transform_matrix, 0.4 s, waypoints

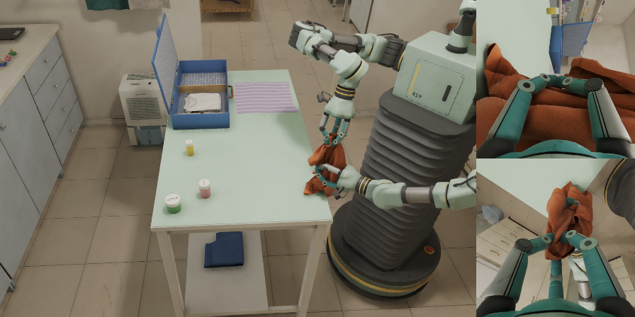R 511 -103 1079, 30 9 -95, -76 62 -18, 3, tips 0 -8 147, 11 5 147, -6 6 148. L 514 -126 943, 17 -98 -10, 51 0 86, 0, tips 0 9 142, 5 0 144, -4 0 144. Base. Camera 1367 438 1855, -49 -57 -66, -76 65 -1
right matrix: -0.577 -0.761 0.296 0.511 -0.777 0.624 0.089 -0.103 -0.252 -0.178 -0.951 1.079; gripper: 0.003; thumb: 0.000 -0.008 0.147; index: 0.011 0.005 0.147; middle: -0.006 0.006 0.148
left matrix: 0.844 0.509 0.168 0.514 0.197 -0.004 -0.980 -0.126 -0.498 0.861 -0.104 0.943; gripper: 0.000; thumb: 0.000 0.009 0.142; index: 0.005 0.000 0.144; middle: -0.004 0.000 0.144
base: 0.000 0.000 0.000

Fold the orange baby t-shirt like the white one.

right matrix: -0.577 -0.762 0.295 0.505 -0.777 0.623 0.090 -0.075 -0.252 -0.178 -0.951 1.055; gripper: 0.044; thumb: 0.000 0.023 0.124; index: -0.027 -0.016 0.111; middle: 0.031 -0.017 0.109
left matrix: 0.844 0.509 0.165 0.507 0.195 -0.005 -0.981 -0.096 -0.499 0.860 -0.104 0.925; gripper: 0.033; thumb: 0.000 -0.011 0.128; index: -0.027 0.015 0.114; middle: 0.027 0.015 0.113
